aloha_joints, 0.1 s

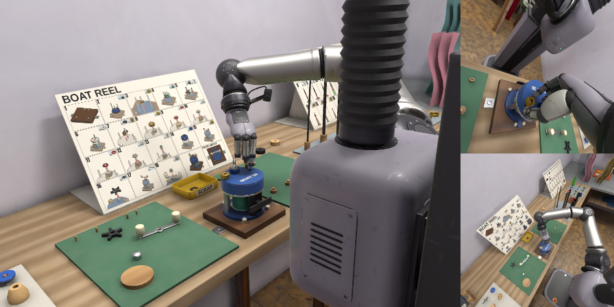R joints 125 51 58 96 -34 -96 -107, 400 -161 111, 0 0 -100, -82 57 -1, 14, tips 13 21 104, 13 57 105, 6 37 62, -8 34 55. Torso joints 598. Base. Camera -158 409 429, 69 -64 -35, -69 -72 -5
[2.184, 0.894, 1.012, 1.675, -0.599, -1.677, -1.868, 0.17, 0.013, 0.021, 0.104, 0.013, 0.057, 0.105, 0.006, 0.037, 0.062, -0.008, 0.034, 0.055, 0.598, 0.000, 0.000, 0.000]

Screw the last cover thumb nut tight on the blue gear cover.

[2.141, 0.755, 1.056, 1.638, -0.700, -1.892, -2.286, 0.17, 0.013, 0.021, 0.104, 0.013, 0.057, 0.105, 0.005, 0.037, 0.062, -0.008, 0.034, 0.055, 0.598, 0.000, 0.000, 0.000]
